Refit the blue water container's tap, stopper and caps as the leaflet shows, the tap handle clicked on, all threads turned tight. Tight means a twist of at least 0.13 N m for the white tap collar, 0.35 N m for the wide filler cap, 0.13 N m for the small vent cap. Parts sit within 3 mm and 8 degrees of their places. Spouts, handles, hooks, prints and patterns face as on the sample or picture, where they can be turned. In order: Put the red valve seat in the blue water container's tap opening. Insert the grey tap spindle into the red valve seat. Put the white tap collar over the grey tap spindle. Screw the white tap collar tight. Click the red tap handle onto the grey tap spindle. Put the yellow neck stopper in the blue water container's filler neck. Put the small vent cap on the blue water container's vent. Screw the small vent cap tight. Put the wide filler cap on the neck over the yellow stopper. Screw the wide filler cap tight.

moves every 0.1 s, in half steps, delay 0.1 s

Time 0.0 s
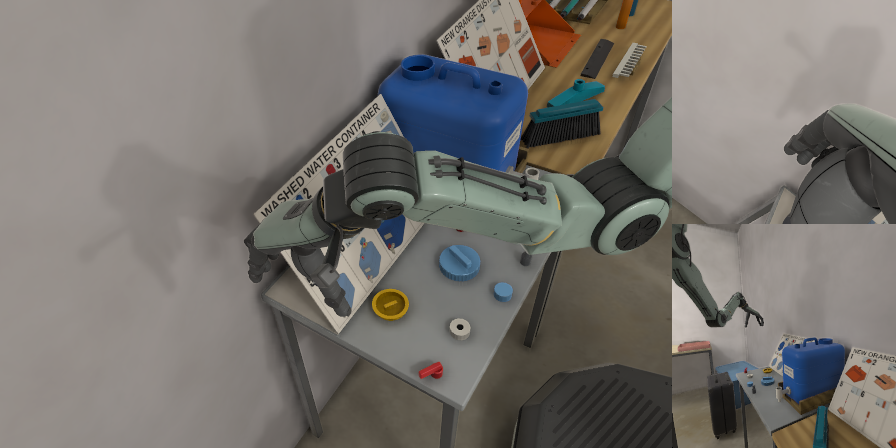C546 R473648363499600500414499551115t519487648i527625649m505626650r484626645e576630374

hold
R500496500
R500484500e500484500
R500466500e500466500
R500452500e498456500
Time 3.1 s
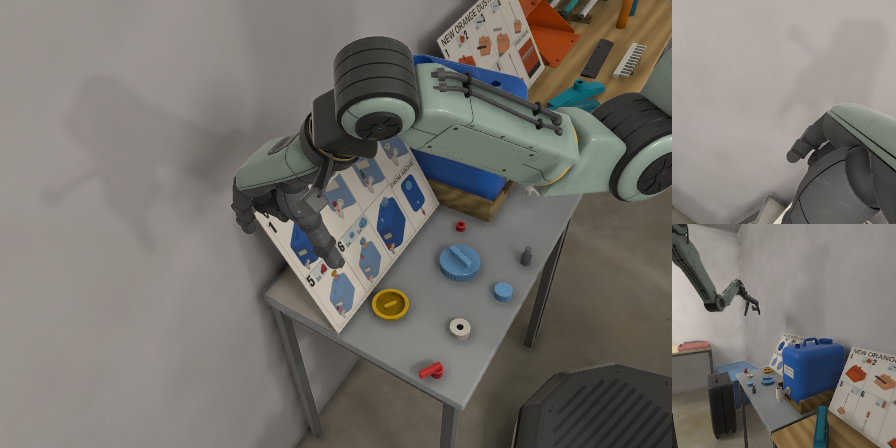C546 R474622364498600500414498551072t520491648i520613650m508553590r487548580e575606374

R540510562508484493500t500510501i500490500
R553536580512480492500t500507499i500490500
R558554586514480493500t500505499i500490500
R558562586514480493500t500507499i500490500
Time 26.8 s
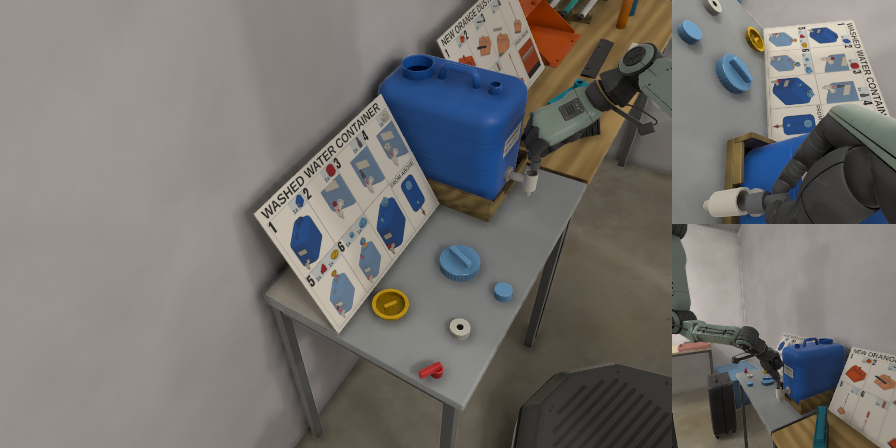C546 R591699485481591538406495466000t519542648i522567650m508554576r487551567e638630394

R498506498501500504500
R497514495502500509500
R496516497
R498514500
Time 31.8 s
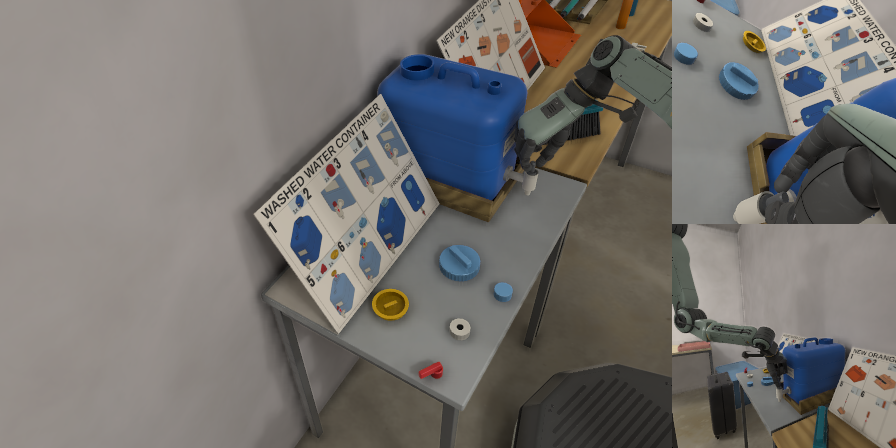C546 R590705485496599516404500474003t519541648i521573649m508552582r487548574e636629406

R503486495523500507500t500495500i499503500
R500492498513500505500m499500503r500500503
R500498500i500500501
R500500500502500500500m500500503
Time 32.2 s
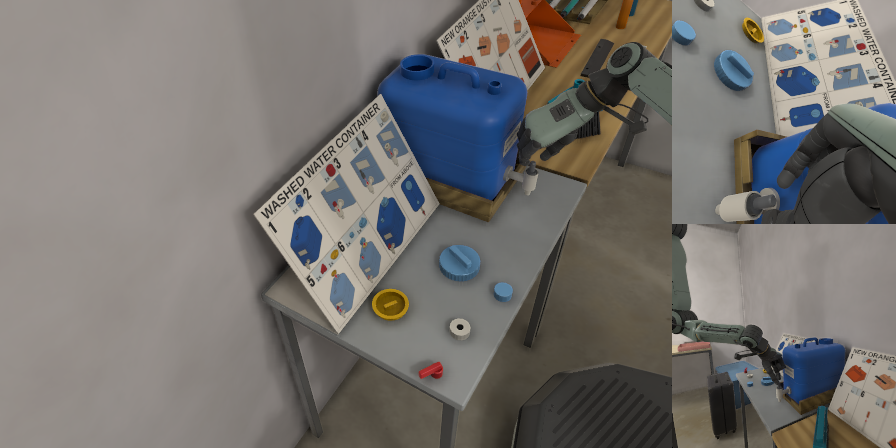C546 R590701484491594533403500474013t519533648i520579649m508552586r487548579e638630395

Rm500500503
hold
R500500500496500499500
R499502504490500498500
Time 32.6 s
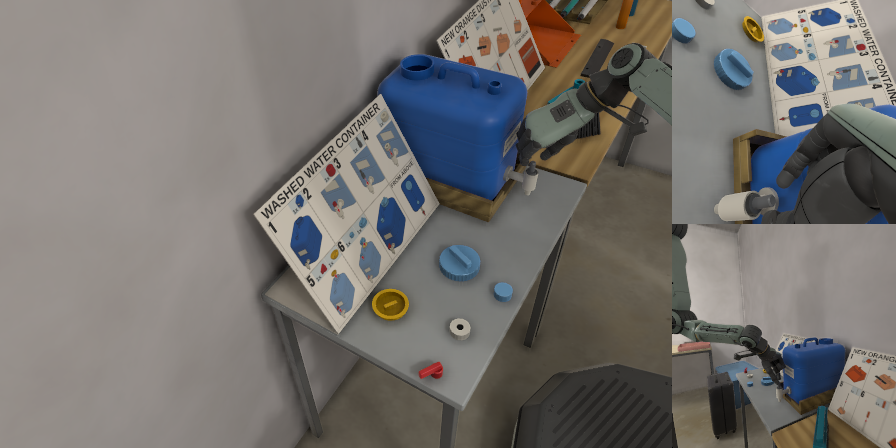C546 R590701484491594534403500474013t519533648i521580650m508552589r487548579e638630394

R498504508483500494500
R498506510473500492500
R498506510471500492500
R500508508477500493500
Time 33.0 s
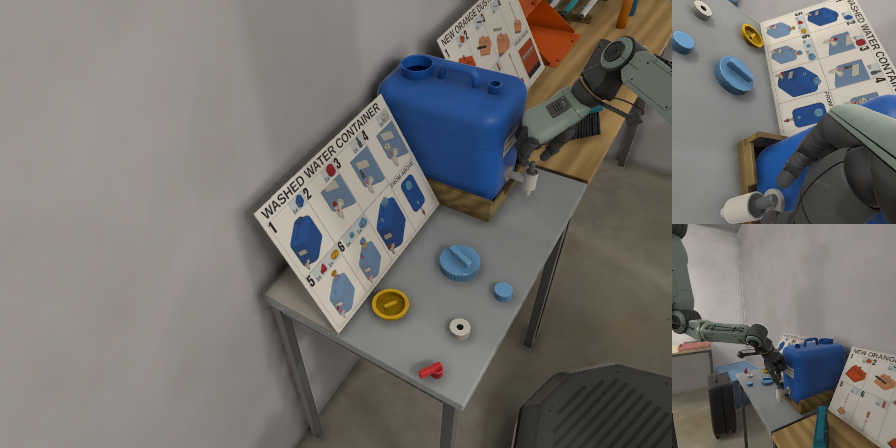C546 R590702485494597522403500474013t519533648i521579650m508552590r487548579e637629403

R499512504487500495500t500502501i500495500
R500514500494500499500t500504501i500494500
R500512498498500500500t500504500i500493499
Rt500506500i501493500
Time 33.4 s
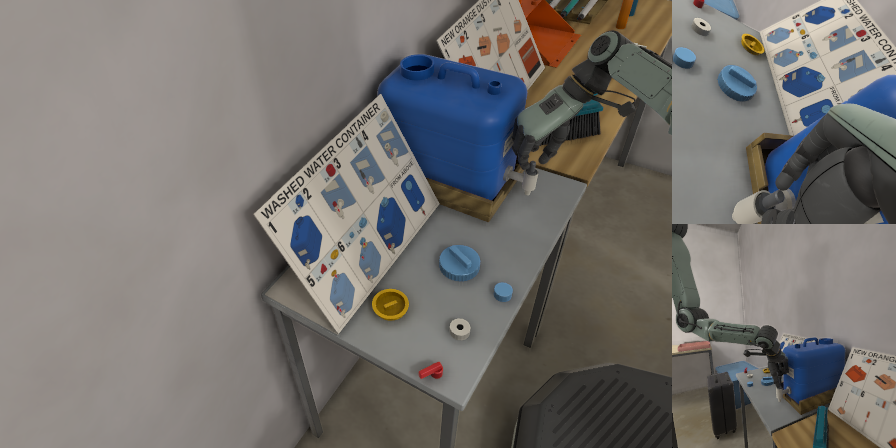C546 R590705486497599510403500474010t519534649i521576651m508552590r487548579e635628411

Rt500505500i501494500
Rt500505500i500501500
R500502500498500500500t500505500
R500502502492500498500t501505499i501494499
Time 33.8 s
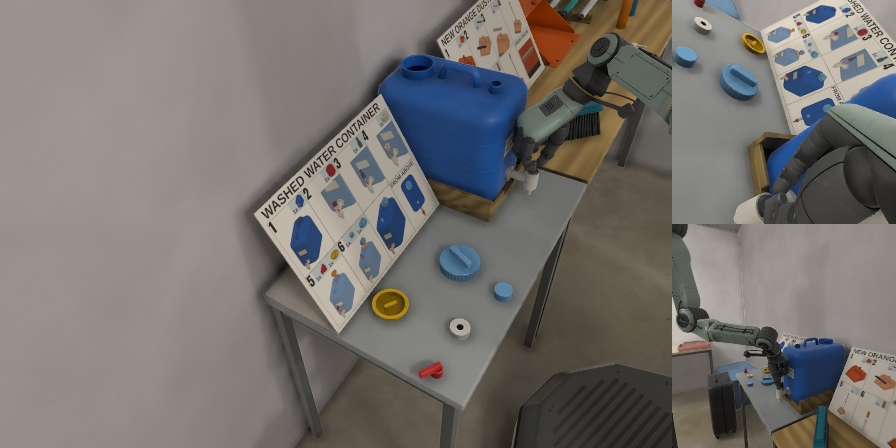C546 R590705486497599510403500474001t519540649i522570651m508552590r487548579e635628411

R499506504490500498500t502514495i503482495m500500497r500501498
R500512502t502522491i504474490m500499496r500500496
R500516500496500497500t502524490i504474489m500500496
R500520500t503526489i505473488m500500496r500500497
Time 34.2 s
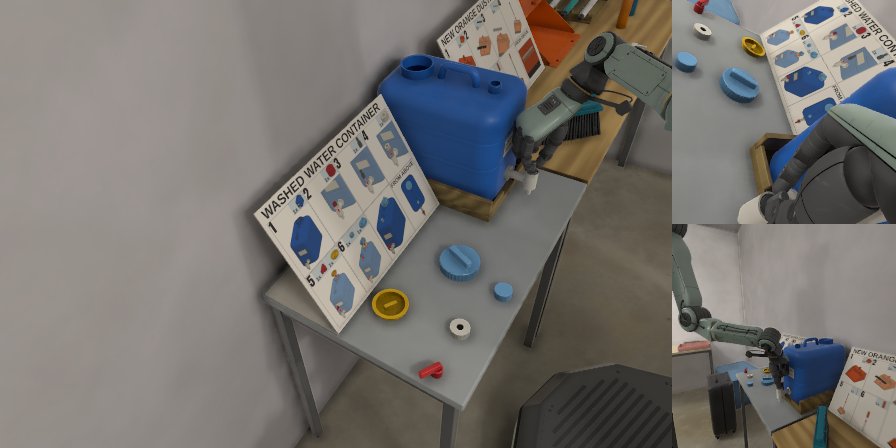C546 R590706486498600505403499474000t519543648i522568650m508552587r487549577e634628414

R498522502t504525490m500500496r500500497
R498522502t506523491m500500496r500500497
R498520502t506524491m500500496r500501497
Rm500500496r500501497
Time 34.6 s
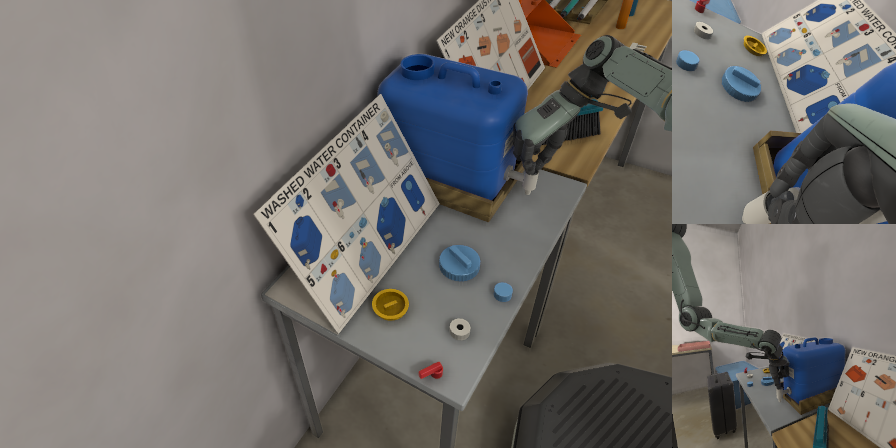C546 R590708486499600504403500474000t517544647i524565649m508552582r487548573e634627416

R497516504
R497510504500500498500m500501497r500501497
R497506504t503513496i501487495m500500499r500500499
R497500504t499500500i500499500m500500502r500500501
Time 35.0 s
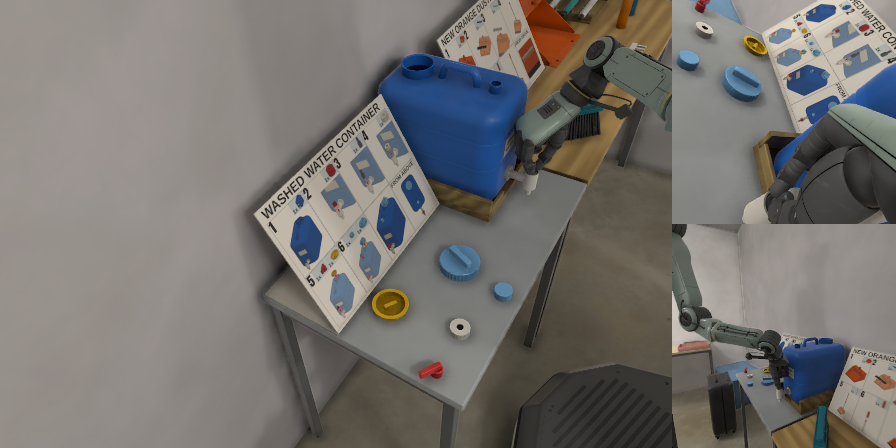C546 R590708485498600505403500474000t517544648i524565649m508552578r487550570e634627415

R497496504502500500500t500499500i500501500
R500494502506500501500
R500488500510500502500t500500499i500501500
R500484498514500503500
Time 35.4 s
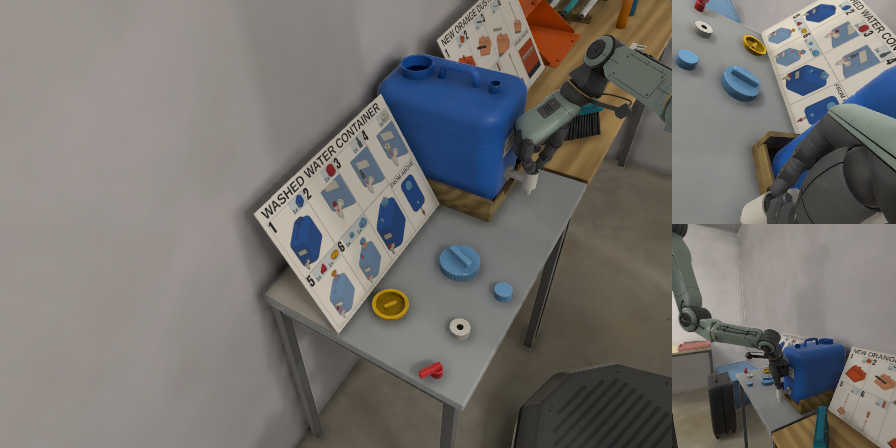C546 R590707486498600506403500474000t517541648i524567650m508552580r487550571e634628413

R501480496521500506500t500496499i499504499r500500501
R502478492531500508500t502491500i498511499m500500505r500499505
R502480492531500508500t502491501i497513500m500500503r500499506
R503486495523500507500t502496501i498508501m500500503r500499506
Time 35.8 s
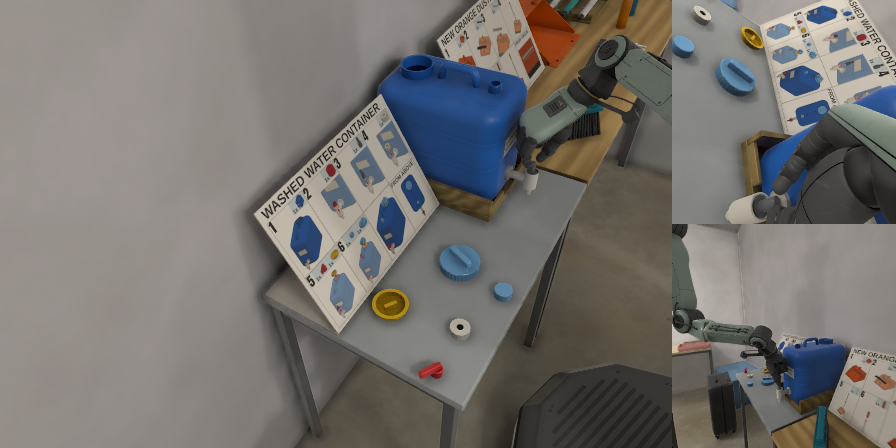C546 R590703486494597522403500474006t517537647i523572649m508552581r487549572e636629403

R500492498514500503500i499502501m500500503r500500504
R500498500506500501500
Rm500500503
Rm500500503r500500501
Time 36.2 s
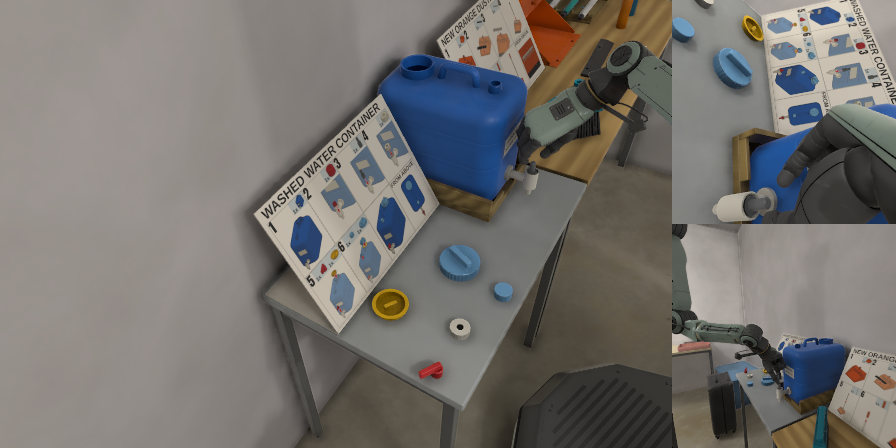C546 R590700485491594534403500474014t519533648i521580650m508552585r487548579e638630395

hold
R500494498t501496501i499503500m500501503
R500482498t501493501i499507500
R498474481500492502500t500490500i499509499
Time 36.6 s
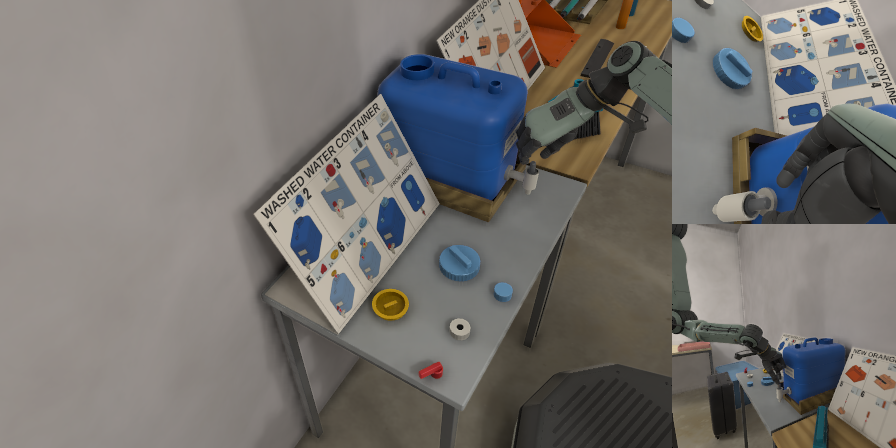C546 R590700485491594534403500474015t519532648i521581650m508552589r487548580e638630395

R496470452501480504500t500489500i499510500
R483480427501470504500
R463496411497460505500t500496500
R448510405497456504500
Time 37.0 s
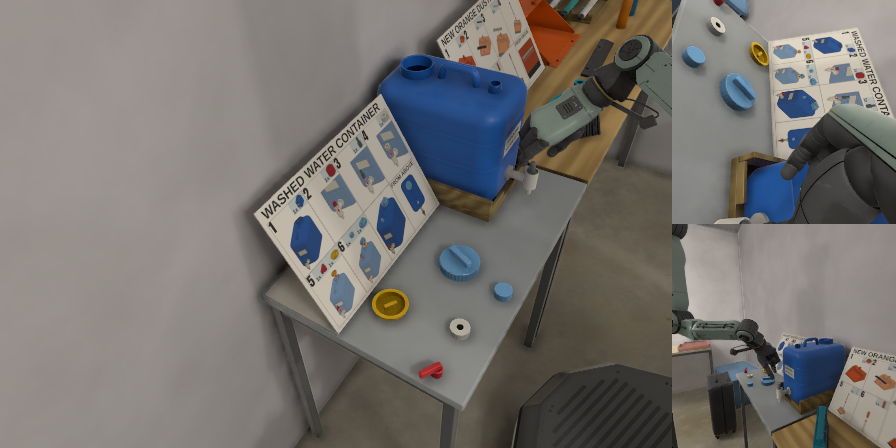C546 R588694476484593533408498461033t519520649i519592650m508553590r487548580e639630389

R440518408497456504500
R435524409495456503500
R437524411497456504500
R437524409499458504500
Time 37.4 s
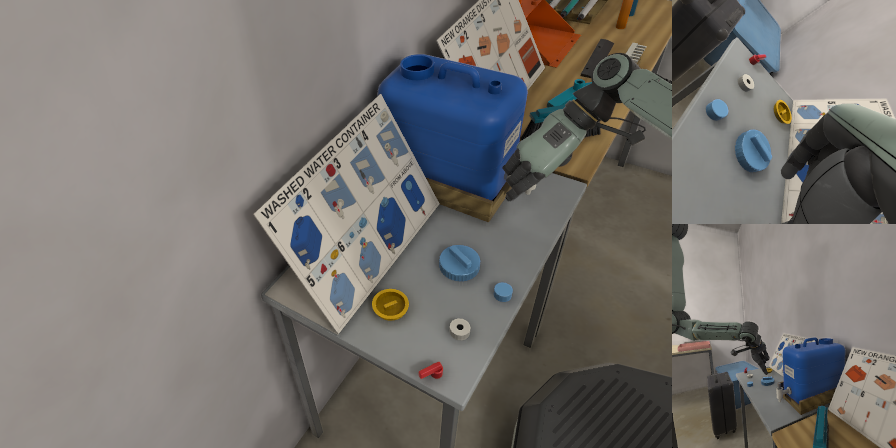C546 R573698453472593523428495430034t519519649i519593650m508553590r487548580e641630387

R438524405501460504500
R438524405503462505500
R440524406503464507500
R440526406503464507500
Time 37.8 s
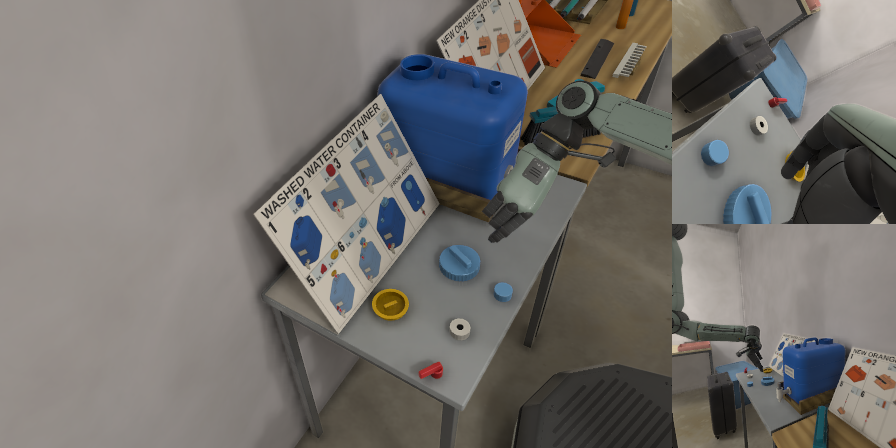C546 R559704432464592516452496412035t519519649i519593650m508553590r487548580e643630388

R442528404504466509500
R444530405506466511500
R446534405504466511500
R452542416504472509500
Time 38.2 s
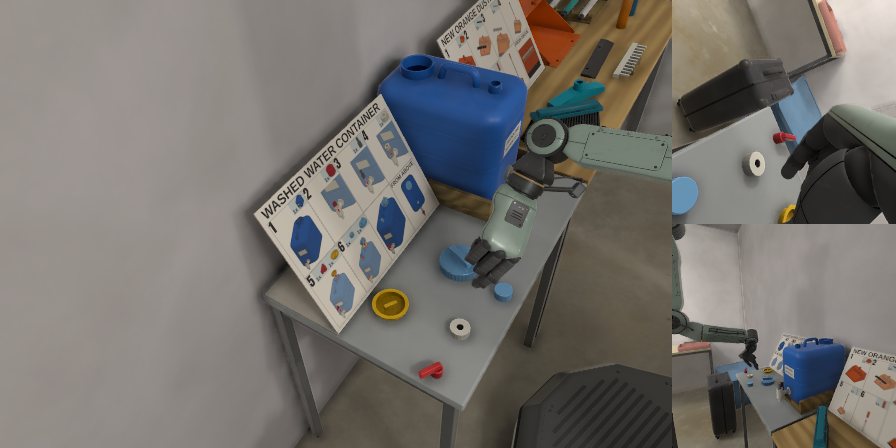C546 R546710411456589510476499403035t519519649i519593650m508553590r487548580e641630391

R463552433502478509500
R474550456501484506500
R488538481499492504500
R497522495
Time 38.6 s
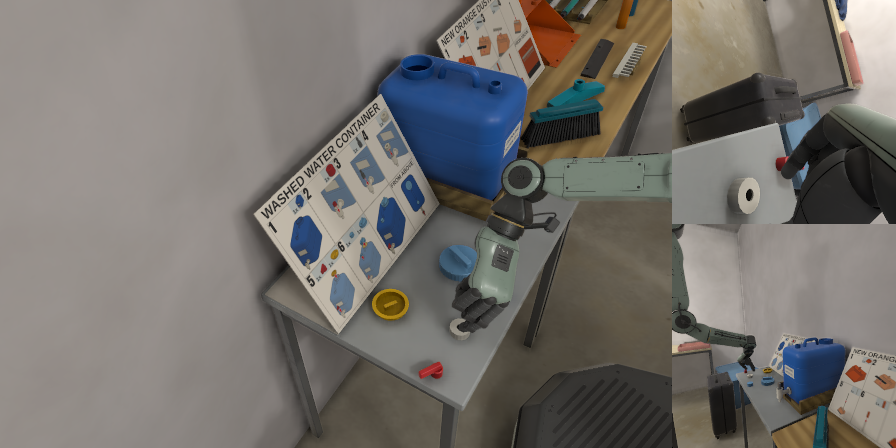C546 R539720398451587505491501400035t519519649i519593650m508553590r487548580e635630394

R502510500
R500502500
hold
hold
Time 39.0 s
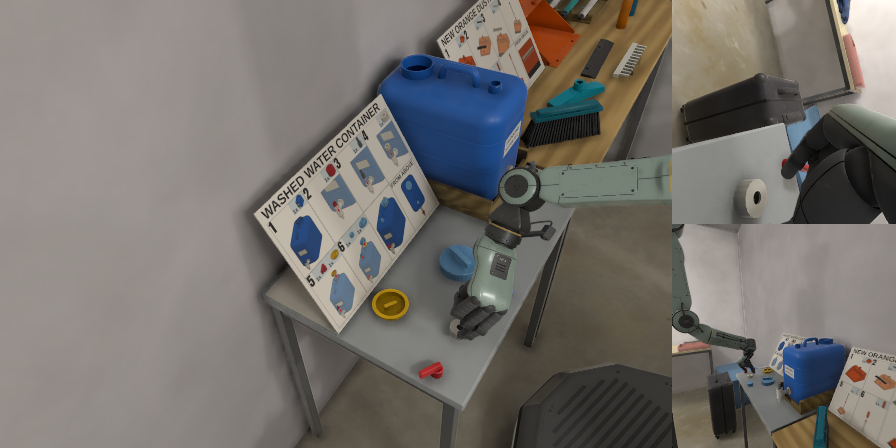C546 R539722398450587504491500400035t519519649i519593650m508553590r487548580e634630395

R500510500
R500520500
R500526500
R500528500t500503500i500497500
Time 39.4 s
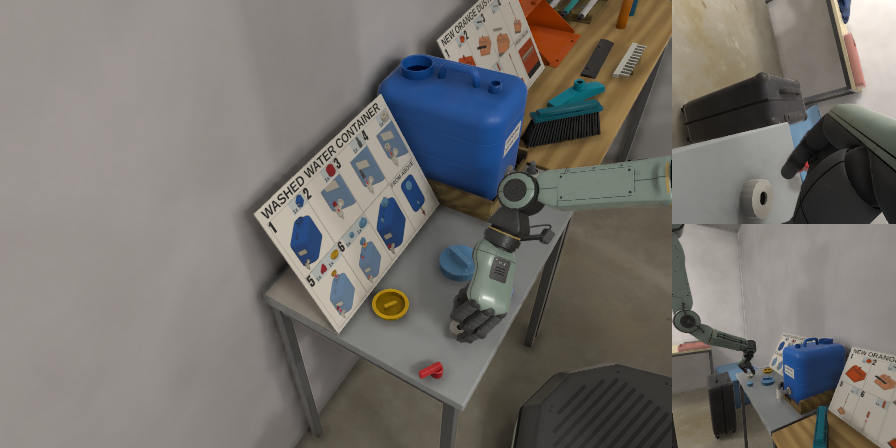C546 R539726398450587504491500400035t519519649i519593650m508553590r487548580e632630396

R500526498t500507500i500494500
R500520500i500493500
R500510500t500505500i500493500
R500504500t500504500i501493500
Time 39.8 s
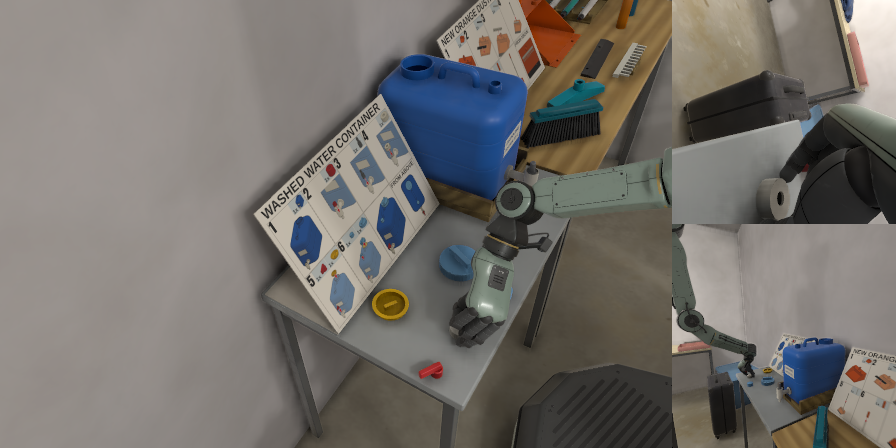C546 R539730398450587504491500400025t519525649i519587650m508553590r487548580e630630397

Rt500504500i501493500
Rt500504500i501493500
Rt500503499i500495499m500500499
Rt501510498i501490497m500500497r500500497
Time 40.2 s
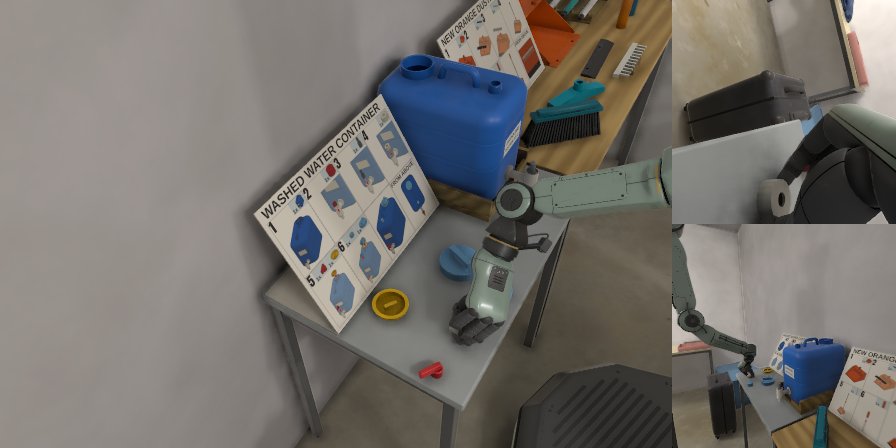C546 R539730398450587504491500400020t519527649i520581651m508553590r487548580e629629397

Rt501513497i502488496m500499496r500500496
Rt501508498i501493498m500500496
R500498500i501494499m500500496r500500497
R500486500m500500496r500500497
